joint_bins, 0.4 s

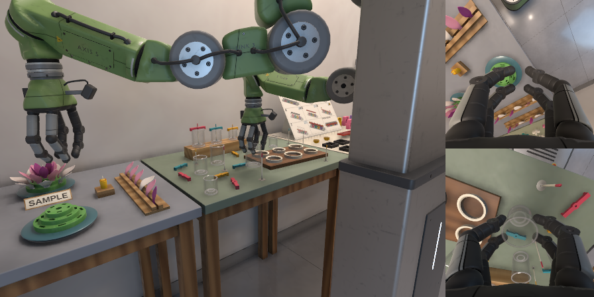R joints -18 -34 77 59 134 128 45, 418 -87 892, 0 0 -100, -29 96 0, 43, tips 19 -29 146, 18 30 146, -18 31 146, -18 -30 146. L joints 53 -25 96 41 120 147 31, 319 514 1007, 0 0 -100, -80 60 0, 16, tips 18 16 146, 18 -16 146, -18 -16 146, -18 16 146. Torso joints 763. Base. Camera -314 540 1149, 80 -54 -26, -56 -82 -4

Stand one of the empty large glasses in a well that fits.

173 112 142 140 117 144 119 57 128 128 128 128 128 128 128 128 128 128 128 128 128 129 128 128 128 128 128 32 128 128 128 128 128 128 128 128 128 128 128 128 128 128 128 128
